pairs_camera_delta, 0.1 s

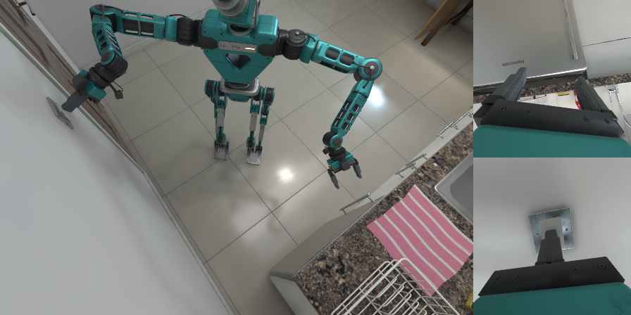R -544 -164 797, -76 65 9, 59 74 -32, 0. L 487 100 1082, 45 82 34, 89 -45 -9, 94. Camera 1919, 1 -40 -92

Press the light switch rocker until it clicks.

R: position x=-4 y=+3 z=-1 grip=+1 | L: position x=+0 y=+0 z=+0 rotation rx=+0.1 ry=-0.1 rz=+0.0
